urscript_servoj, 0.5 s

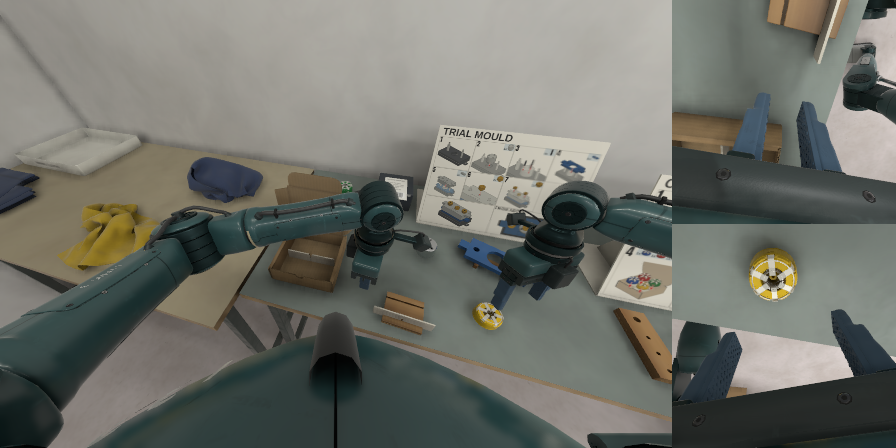R joints 78 80 -90 120 88 -92 28, 315 -362 113, -22 -5 -97, 22 -97 0, 80. L joints 66 3 -79 95 67 -100 -22, 369 -68 99, 0 0 -100, -94 33 -1, 25. Torso joints 405. Base. Head 0 46. Camera 110 0 535, 70 0 -72, 0 -100 0
servoj([1.3699, 1.3927, -1.5771, 2.0941, 1.5429, -1.6100, 0.4802]) # right
rq_move(70) # right
servoj([1.1568, 0.0610, -1.3810, 1.6637, 1.1624, -1.7527, -0.3879]) # left
rq_move(196) # left
set_torso([0.405])
set_base([0.000, 0.000, 0.0000])
set_head([-0.0012, 0.8008])

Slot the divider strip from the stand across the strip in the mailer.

servoj([1.3697, 1.3918, -1.5773, 2.0935, 1.5430, -1.6099, 0.4807]) # right
servoj([1.1275, -0.1135, -1.4300, 1.6259, 1.1298, -1.7627, -0.2490]) # left
